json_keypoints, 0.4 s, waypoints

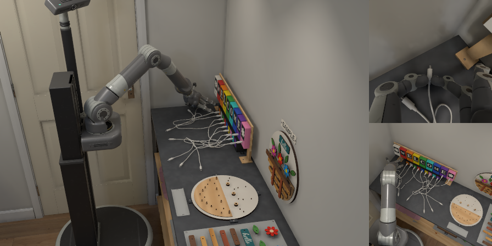R 677 459 871, 44 42 -79, 80 -59 13, 4, tips 0 -17 158, 30 108 170, 0 11 160, -30 111 168. Base. Camera 216 -1890 2144, 13 85 -50, 99 -16 -1
{"arm": {"points": [624.1, 408.1, 965.9, 667.3, 466.0, 869.3, 686.5, 451.9, 872.4], "thumb": [0.0, -16.5, 158.1], "index": [30.3, 108.5, 170.0], "middle": [0.0, 10.8, 160.1], "ring": [-30.3, 110.9, 167.9]}, "base": [0.0, 0.0, 0.000]}

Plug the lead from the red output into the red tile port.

{"arm": {"points": [624.6, 408.0, 982.5, 669.4, 464.7, 886.1, 685.4, 453.0, 888.7], "thumb": [0.0, -7.4, 152.2], "index": [30.3, 101.1, 174.3], "middle": [0.0, -3.2, 151.2], "ring": [-30.3, 98.1, 175.8]}}
